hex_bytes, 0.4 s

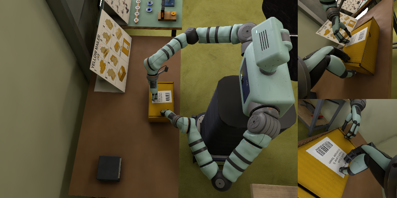R -18 1279 626, -1 100 0, -2 0 -100, 24, tips 12 21 105, 17 57 105, 4 58 105. L 51 1287 491, -16 98 15, 71 22 -67, 37, tips 13 -15 104, 18 -64 106, 4 -64 105. Base. Camera 2183, -4 90 43, 100 4 0

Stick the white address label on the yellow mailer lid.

91579380B800800800AEE8008008008008008008008008008008008008008008008DE8008008007FF8087F3800800800800800800
